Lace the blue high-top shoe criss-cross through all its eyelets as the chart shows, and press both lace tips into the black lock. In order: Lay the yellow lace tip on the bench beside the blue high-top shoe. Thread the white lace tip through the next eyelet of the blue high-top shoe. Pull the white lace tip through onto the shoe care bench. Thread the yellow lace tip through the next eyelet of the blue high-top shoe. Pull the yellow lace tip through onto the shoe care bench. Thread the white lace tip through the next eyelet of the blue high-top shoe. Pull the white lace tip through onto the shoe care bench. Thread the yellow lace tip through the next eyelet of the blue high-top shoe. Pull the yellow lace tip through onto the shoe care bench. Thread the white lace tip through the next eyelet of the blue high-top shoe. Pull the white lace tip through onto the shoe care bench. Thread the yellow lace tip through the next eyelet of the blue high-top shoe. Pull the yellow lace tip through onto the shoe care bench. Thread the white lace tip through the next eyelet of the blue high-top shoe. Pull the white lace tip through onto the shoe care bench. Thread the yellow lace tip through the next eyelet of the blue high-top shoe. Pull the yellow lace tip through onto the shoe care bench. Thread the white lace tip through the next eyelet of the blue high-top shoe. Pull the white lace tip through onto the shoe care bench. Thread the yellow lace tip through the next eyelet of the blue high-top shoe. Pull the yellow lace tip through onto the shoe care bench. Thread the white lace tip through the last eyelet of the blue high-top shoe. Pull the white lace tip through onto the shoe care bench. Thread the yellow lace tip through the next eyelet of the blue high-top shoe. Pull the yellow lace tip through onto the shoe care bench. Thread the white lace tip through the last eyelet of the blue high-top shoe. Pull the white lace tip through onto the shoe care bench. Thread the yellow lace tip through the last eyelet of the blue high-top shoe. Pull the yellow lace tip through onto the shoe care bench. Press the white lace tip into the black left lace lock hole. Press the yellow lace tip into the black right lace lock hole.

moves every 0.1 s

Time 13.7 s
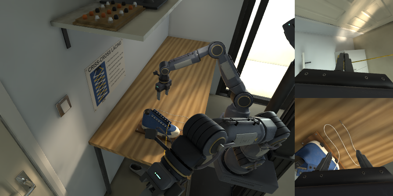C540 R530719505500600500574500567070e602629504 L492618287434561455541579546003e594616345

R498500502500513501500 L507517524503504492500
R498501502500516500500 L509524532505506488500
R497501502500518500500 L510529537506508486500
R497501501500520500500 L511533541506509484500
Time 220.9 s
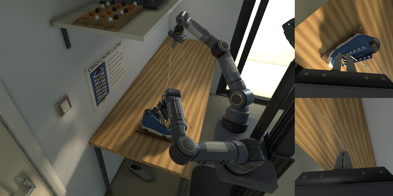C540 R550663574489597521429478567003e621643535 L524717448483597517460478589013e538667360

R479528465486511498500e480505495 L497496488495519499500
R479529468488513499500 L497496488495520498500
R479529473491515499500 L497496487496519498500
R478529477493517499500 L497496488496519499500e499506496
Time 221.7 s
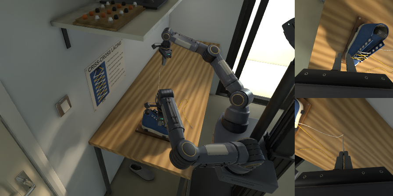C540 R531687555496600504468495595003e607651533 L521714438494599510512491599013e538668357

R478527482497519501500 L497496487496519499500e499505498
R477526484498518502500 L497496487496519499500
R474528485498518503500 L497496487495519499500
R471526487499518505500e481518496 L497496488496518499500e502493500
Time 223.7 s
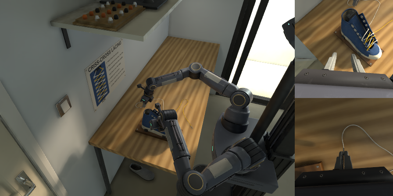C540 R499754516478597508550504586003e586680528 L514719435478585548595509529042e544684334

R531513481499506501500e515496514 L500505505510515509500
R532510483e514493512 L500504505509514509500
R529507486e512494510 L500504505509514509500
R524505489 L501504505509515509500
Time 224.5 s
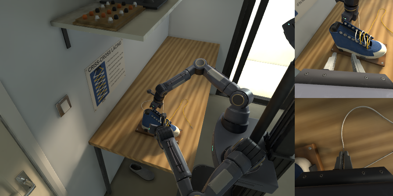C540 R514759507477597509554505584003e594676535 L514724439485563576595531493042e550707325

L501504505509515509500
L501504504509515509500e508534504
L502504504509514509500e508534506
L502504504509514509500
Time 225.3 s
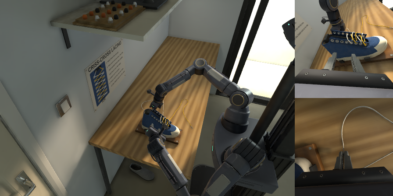C540 R514759507477597509554505584003e594676535 L515729444504542591578555471042e556729330

L505508510
L504506508
L503502504500500500500
L501500501
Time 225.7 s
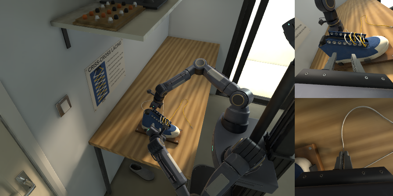C540 R514759507477597509554505584003e594676535 L516731447505541591577556470042e555731332

hold
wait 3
R501500501
R501500502
hold
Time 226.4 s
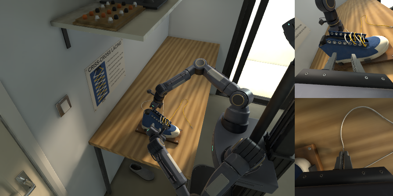C540 R514759508477597509554505584003e594676535 L516731447505541591577556470042e555731332

hold
hold
R501499499500500500528
hold
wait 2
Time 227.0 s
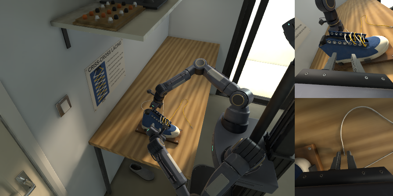C540 R514759508477597509554505584024e594676535 L516731447505541591577556470042e555731332

hold
hold
R501497500
R502494500
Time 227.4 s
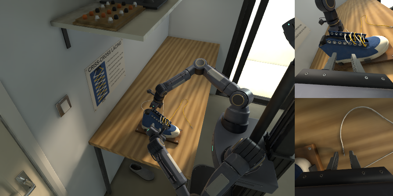C540 R514758508477597509554505584031e594676535 L516731447505541591577556470042e555731332

R503487499
R505479499
R509473497500501500500e508486502
R516471494499503499500
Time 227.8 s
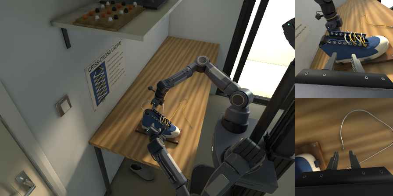C540 R516750507477597509555505584031e596671535 L516731447505541591577556470042e555731332

R525477490498506498500
R534485487498509497500
R541494484497512497500e515486505
R546499482497513496500e516488506
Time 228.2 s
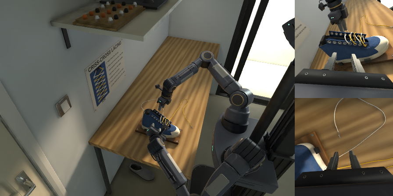C540 R530745501482598508566506575031e602664537 L516731447505541591577556470042e555731332

R552502480496515495500e516488505
R553503479496515495500e515487503
R553503479496516495500e515488503
R554503478496516495500e514488502
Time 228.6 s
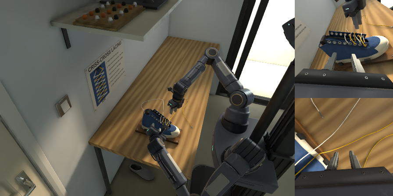C540 R552746492490599506581505559031e609658538 L516731447505541591577556470042e555731332

R554503478496516495500e513488501
R552502479496515495500e513489501
R548502481496514495500e511491500
R542502483496513496500e509492500
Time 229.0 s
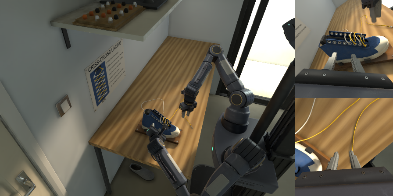C540 R572747484497600502591502540031e615653539 L516731447505541591577556470042e555731332

R533501486497510497500e506494500
R523501490498507498500
R514501494
hold
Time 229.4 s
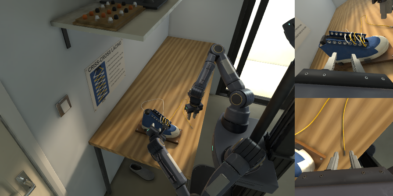C540 R580748480499600500595501532031e617651538 L516731447505541591577556470042e555731332

R502499500500500499500
hold
hold
hold
R501504498500500500494
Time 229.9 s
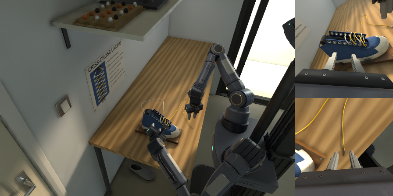C540 R580748481500600500595500532031e617651538 L516731447505541591577556470042e555731332

R502510497
R503518495
R503524494
R503526494500500501494e482523502
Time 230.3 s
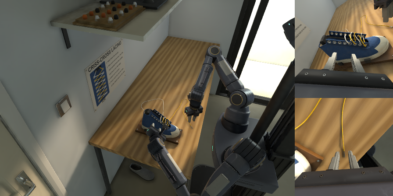C540 R580754479500600500595500532025e611655538 L516731447505541591577556470042e555731332

R502524494
R502519496
R501513498
R501508499
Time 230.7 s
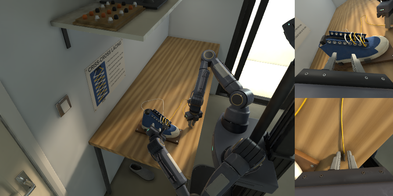C540 R581763477500600500595500532019e606663539 L516731447505541591577556470042e555731332

R501504500
R500501500
hold
R501501500500500500494
hold
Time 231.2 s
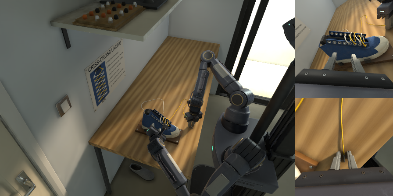C540 R581764477500600500595500532019e605663539 L516731447505541591577556470042e555731332

hold
hold
R501501500500500500496
hold
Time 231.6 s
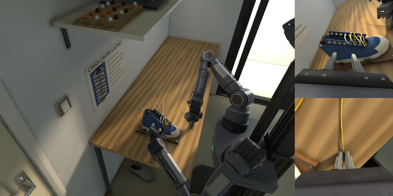C540 R581764477500600500595500532007e605663539 L516731447505541591577556470042e555731332

R500501500500500500497
hold
hold
hold
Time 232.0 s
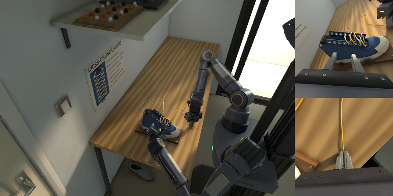C540 R581764477500600500595500532003e605663539 L516731447505541591577556470042e555731332

R500495500500500500497
R500488500
R498478500500501501500
R495470501500503502504e516479499
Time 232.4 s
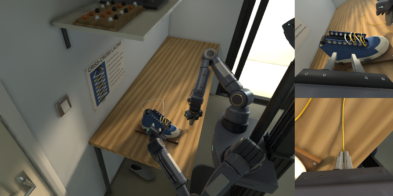C540 R580758477499600500595501531003e607660538 L516731447505541591577556470042e555731332

R487464502500506504500e518477498
R479464502500510505500
R471467503500513507500
R466470503500515508500
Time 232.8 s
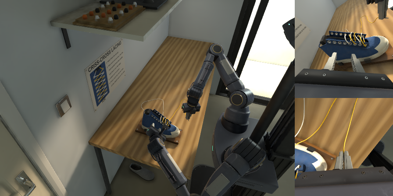C540 R571744478491600501598508517003e614650536 L516731447505541591577556470042e555731332

R464470504500516509500
R463471505500517509500e502489493
R463471505500517510500e500491493
R463471505500517510500e498491492
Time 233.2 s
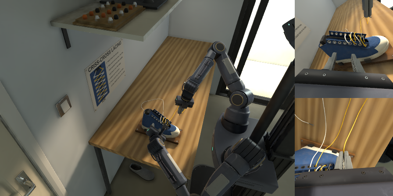C540 R555732481479598504598521493003e615645533 L516731447505541591577556470042e555731332

R463470505500516510500e496490490
R464472504500516509500e493493490
R465475501500515508500e488495489
R467480496500513507500e483498488
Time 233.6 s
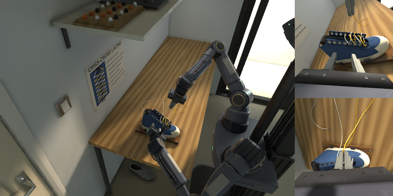C540 R540721482470595510591532472003e612641529 L516731447505541591577556470042e555731332

R471490488501509505500e476503487
R474498481501505504500
R477505475500502502500
R482508473
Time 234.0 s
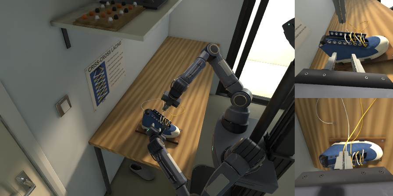C540 R529721474467593513587536466003e601643523 L516731447505541591577556470042e555731332

R485509475
R488508481e479511488
R492505489e486509493
R497503494e492506496
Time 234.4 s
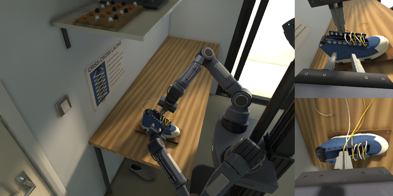C540 R524724467467593513587536466003e593647518 L516731447505541591577556470042e555731332

hold
R501500500
hold
hold
R501499500
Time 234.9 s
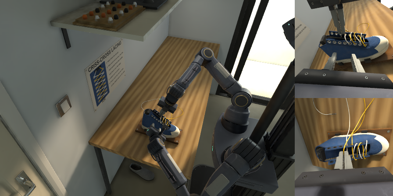C540 R524725467466593512587536466003e592648517 L516731447505541591577556470042e555731332

hold
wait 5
R500501501 L501499500500500500494
R499503501
R498505501
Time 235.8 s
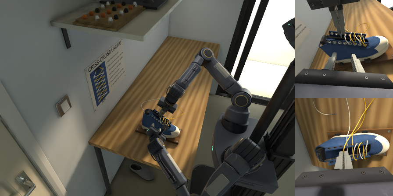C540 R524725467467593512587536466003e592648517 L516731447505541591577556470042e555731332

R497507501
R498508501
R499508500
R502507499
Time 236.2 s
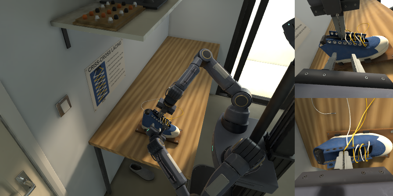C540 R523728467467593512587536466003e590650517 L516731447505541591577556470042e555731332

R505507498 L502500501
R506505498 L503500505500500500494
R504502499 L505499509e497502507
R502500500 L507499515500500500494e495502510
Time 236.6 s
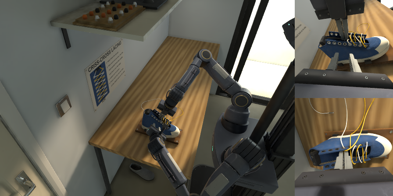C540 R524731466466593512587536466003e590650517 L517731448505541591578556470030e555732333

R501500500 L509500518e493500511
R501500498 L508500517499500500494e493499510
R500499496 L507499514e494499508
R498499493 L505499510500500501495e496499506
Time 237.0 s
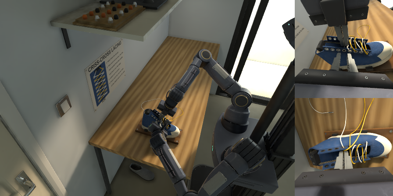C540 R524731465466593512587536466003e589650517 L520731455505542591578556470018e553731337

R497499491 L503500506
R498499492 L502499503
R499500494
hold
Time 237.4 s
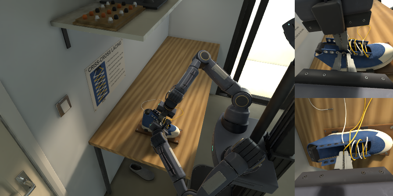C540 R523731462467593512587536466003e587651514 L520731457505542591577556470013e552731338

hold
hold
L501499500500500500496
hold
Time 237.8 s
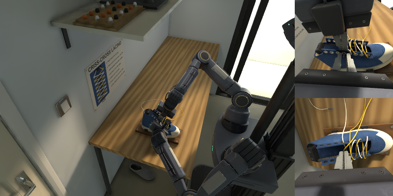C540 R523731462467593512587536467003e587651514 L520731457505542591577556470013e552731338

L501499500500500500496
L501500500500500500497
L501500500500500500497
hold
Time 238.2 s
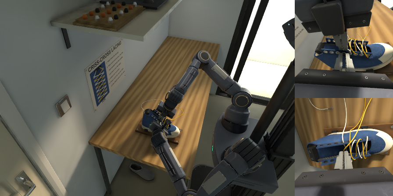C540 R522731462467593512587536467003e587651514 L520731457505542591577556470006e552731338

L501499500
L501499500500500500497
hold
hold
L501499500500501500504
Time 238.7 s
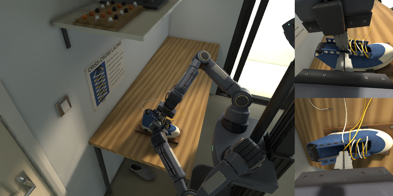C540 R523731462467593512587536467003e587651514 L520731457505542591577556470002e552731338

R501499500500501500510
L501499500500500500500
hold
hold
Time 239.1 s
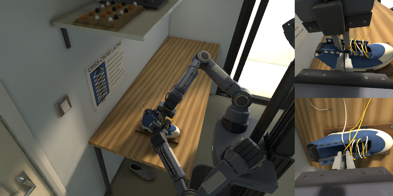C540 R523731462467593513587536466013e587651514 L520731457505542591577556470002e552731338

hold
R502498502 L500500498
R504497504 L499499494
R506497508 L497498489
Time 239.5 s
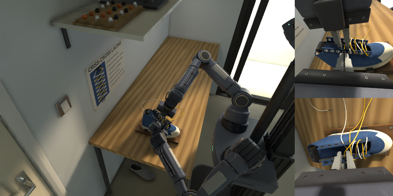C540 R523730463467593513587536466013e588650514 L520731455505542591577556470002e552731337

R508497510 L496496484499500500500
R507497510 L494492476496499500500
R505497507 L493485470492498499500e499479483
R504498503 L493477464488497498500e496466481
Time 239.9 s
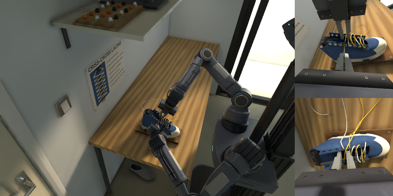C540 R525729467467593513587536466013e591649517 L517727445504548587579553467002e553726332

L492470458485496498500e495455479
L493468457484496498500e497449479
R501499501 L493466456483495498500e498447483
L493465456482495498500e499447488
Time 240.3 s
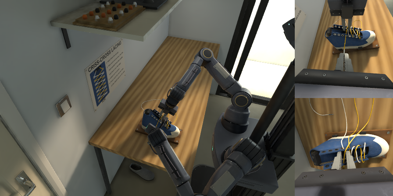C540 R526729467467593513587536466013e591648517 L513714427500567574582543462002e552707323

L493465456482496498500
L493464454482496498500
L493466456483496497500
L493464454482495497500e506454499
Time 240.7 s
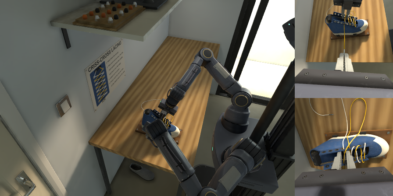C540 R526729467467593513587536466013e591648517 L510700408498583556586530458002e554685319

L493464455482495498500
L493463454482495498500
L493463454482495498500e514444508
L494464454482495498500e520438511
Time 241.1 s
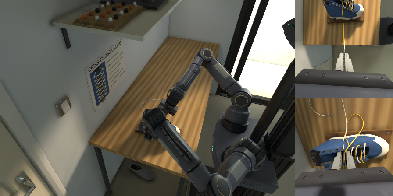C540 R526729467467593513587536466013e591648517 L506685389498594533589517459002e558666321

L494463454482496498500e522438517
L494463454482496498500e520444523
L493462453482495499500e518451526
L494462453484495502500e518459525
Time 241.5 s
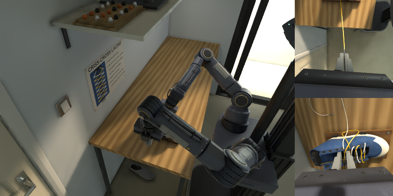C540 R526729467467593513587536466013e591648517 L503670370498600509592505462002e567643328

L494463452485496505500e520464522
L494466452487498510500e525469515
R501499500 L495467454488499513500e527476506
L495468453490499516500
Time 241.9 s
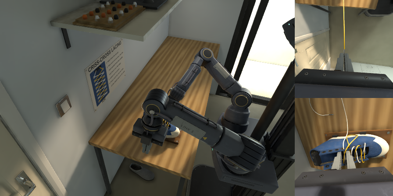C540 R526729467467593513587536466013e591648517 L500656351484598492592512463002e577630334

L494466452490499518500
L494467453490500518500
L495467455491500517500
R502497500 L495467455491500516500
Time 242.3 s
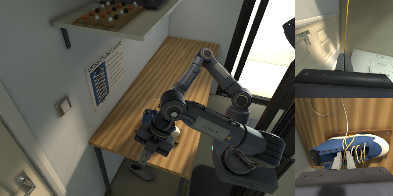C540 R526729467467593513587536466013e591648517 L497643331461590480587529461002e589624333

R504494499 L495468456492500515500
R507490498 L496471460494500512500e508500497
R509486498 L496474464496500508500e497505495
R510485497 L496479471497500504500
